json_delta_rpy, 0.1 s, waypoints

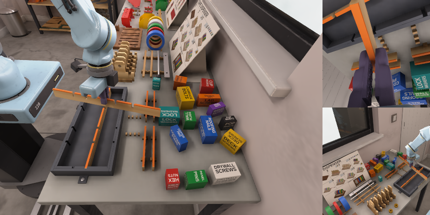R 484 -129 144, -2 -14 -99, 23 96 -14, 5. Base. Camera 630 -509 510, 5 69 -73, 100 -2 6

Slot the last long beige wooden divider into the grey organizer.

{"arm": {"position": {"x": -32.5, "y": 0.4, "z": -0.1}, "rotation": {"roll": -2.9, "pitch": 0.8, "yaw": -36.9}, "grip": 0.00}}
